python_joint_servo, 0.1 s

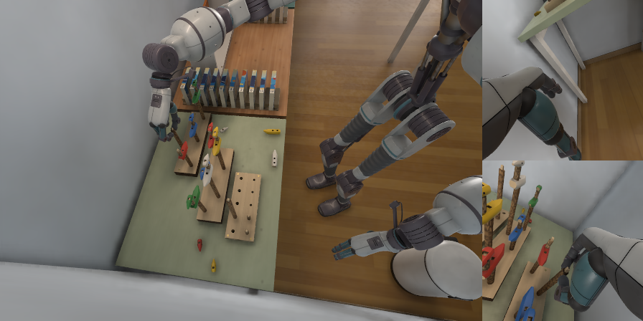R joints 65 39 -52 87 75 -59 -23, 777 -141 933, 2 7 -100, 57 82 7, 5, tips 24 38 133, 27 72 135, 9 56 78. L joints -32 13 18 121 30 -41 -13, 249 382 652, 0 0 -100, -100 0 0, 119, tips 21 14 152, 30 -130 154, 6 -130 154. Torso joints 530. Base. Camera 622 402 1627, -6 -46 -89, -96 28 -8
right.servo_j([1.136, 0.684, -0.901, 1.516, 1.311, -1.037, -0.395])
right.gripper.move(0.005)
right.move_thumb(0.024, 0.038, 0.133)
right.move_index(0.027, 0.072, 0.135)
right.move_middle(0.009, 0.056, 0.078)
left.servo_j([-0.560, 0.220, 0.315, 2.115, 0.525, -0.717, -0.224])
left.gripper.move(0.119)
left.move_thumb(0.021, 0.014, 0.152)
left.move_index(0.030, -0.130, 0.154)
left.move_middle(0.006, -0.130, 0.154)
torso.move(0.530)
base.move(0.000, 0.000, 0.000)

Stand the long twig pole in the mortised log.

right.servo_j([1.148, 0.687, -0.897, 1.532, 1.310, -1.053, -0.377])
right.gripper.move(0.013)
right.move_thumb(0.025, 0.031, 0.133)
right.move_index(0.026, 0.081, 0.135)
right.move_middle(0.009, 0.055, 0.083)
left.move_thumb(0.021, 0.013, 0.152)
